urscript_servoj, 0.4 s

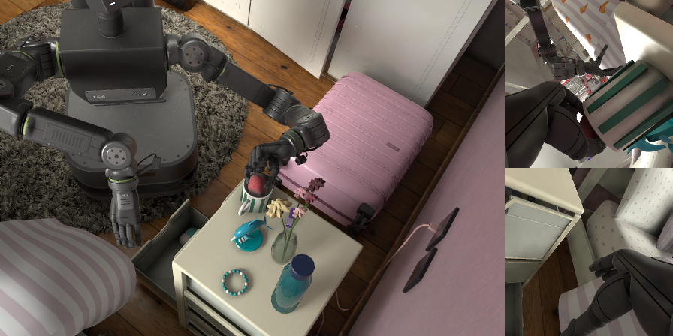R joints 121 12 -111 93 -98 68 -97, 551 31 526, 0 0 -100, 100 0 0, 81, tips 13 -10 103, 18 89 104, 3 90 105, -11 90 102, -24 88 86. L joints 32 56 7 99 124 -67 -130, 533 316 650, 92 -40 -4, 40 92 -1, 18, tips 12 -17 104, 12 -57 104, 5 -38 52, -9 -36 47, -18 -35 43. Torso joints 142. Camera 1060 130 1581, -51 16 -84, 15 98 10
servoj([2.1093, 0.2059, -1.9424, 1.6176, -1.7030, 1.1839, -1.6856]) # right
rq_move(0) # right
set_thumb([0.013, -0.010, 0.103]) # right
set_index([0.018, 0.089, 0.104]) # right
set_middle([0.003, 0.090, 0.105]) # right
set_ring([-0.011, 0.090, 0.102]) # right
set_little([-0.024, 0.088, 0.086]) # right
servoj([0.5645, 0.9808, 0.1203, 1.7209, 2.1607, -1.1706, -2.2689]) # left
rq_move(199) # left
set_thumb([0.012, -0.017, 0.104]) # left
set_index([0.012, -0.057, 0.104]) # left
set_middle([0.005, -0.038, 0.052]) # left
set_ring([-0.009, -0.036, 0.047]) # left
set_little([-0.018, -0.035, 0.043]) # left
set_torso([0.142])

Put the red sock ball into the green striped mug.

servoj([0.5603, 0.9790, 0.1219, 1.7209, 2.1602, -1.1707, -2.2720]) # left
rq_move(192) # left
set_thumb([0.012, -0.015, 0.104]) # left
set_index([0.012, -0.058, 0.105]) # left
set_ring([-0.009, -0.035, 0.047]) # left
